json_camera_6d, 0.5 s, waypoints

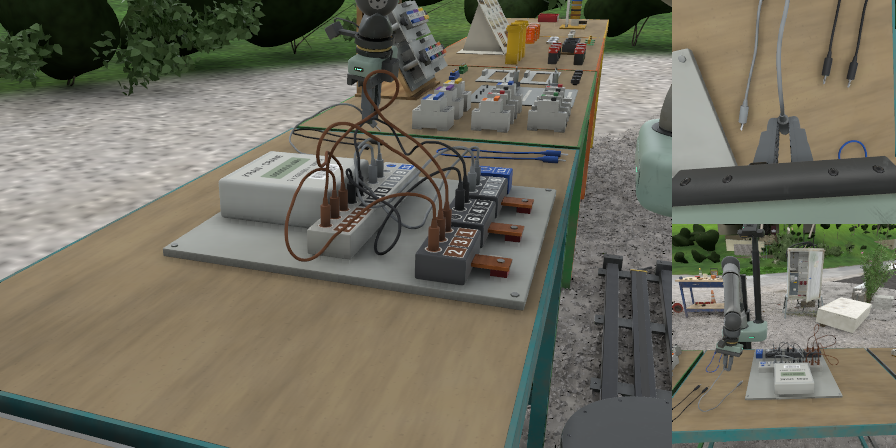R 64 -205 1328, -3 84 54, 49 -46 74, 11. Base. Camera 1170, -1 -94 -35
{"arm": {"position": [0.064, -0.205, 1.328], "rotation": [-0.873, -0.282, 0.397, 0.486, -0.462, 0.742], "gripper": 0.011}, "base": [0.000, 0.000, 0.000]}

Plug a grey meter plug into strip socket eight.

{"arm": {"position": [0.063, -0.215, 1.279], "rotation": [-0.843, -0.465, -0.270, 0.031, -0.544, 0.838], "gripper": 0.000}, "base": [0.000, 0.000, 0.000]}
